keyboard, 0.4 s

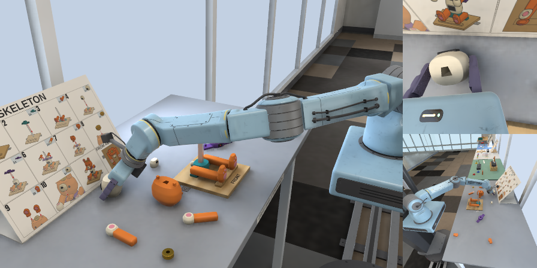R -239 576 880, -56 82 13, 23 0 97, 72. Camera 599, 0 44 90, 100 0 0

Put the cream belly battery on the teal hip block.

> x25
